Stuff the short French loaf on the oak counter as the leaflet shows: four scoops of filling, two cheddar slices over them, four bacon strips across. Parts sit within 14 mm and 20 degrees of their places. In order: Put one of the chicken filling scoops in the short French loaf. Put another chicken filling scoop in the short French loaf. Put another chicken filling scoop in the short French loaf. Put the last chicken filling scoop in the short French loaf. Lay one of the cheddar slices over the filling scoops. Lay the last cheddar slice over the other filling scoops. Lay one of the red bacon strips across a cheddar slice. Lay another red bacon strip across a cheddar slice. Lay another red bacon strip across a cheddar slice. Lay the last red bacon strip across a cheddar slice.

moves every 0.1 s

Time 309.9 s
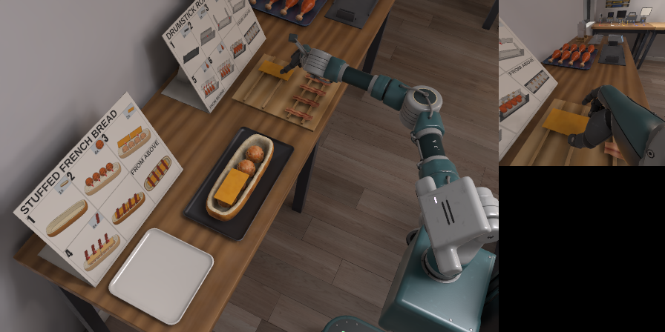C554 R543783561446579530548500588045t515506625i515588625m506544574r491540566l479539560e624744475

R484514507
R481519509
R484520507
R491517504
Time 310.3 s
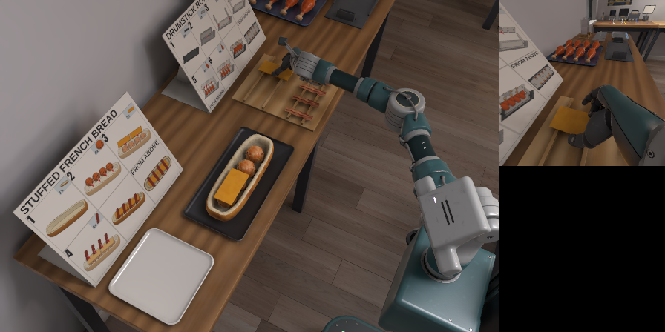C554 R536791565446579529548500588045t515506625i515588625m506544574r491540566l479539560e614747474

R497511501
R499506499
hold
hold
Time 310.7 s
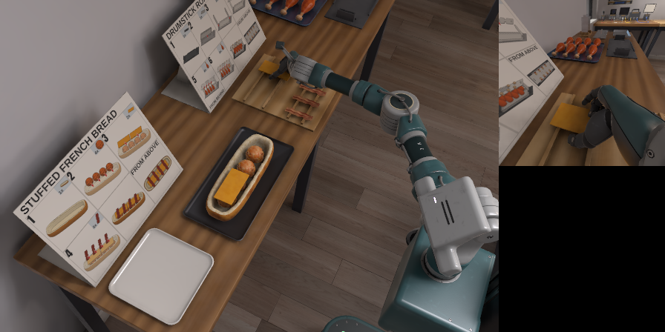C554 R535794566446579530548500588045t515506625i515588625m506544574r491540566l479539560e611749474

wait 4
R501498498
hold
hold
hold
Rt500503499i500494500
Rt500509499
Rt500509500i500494501
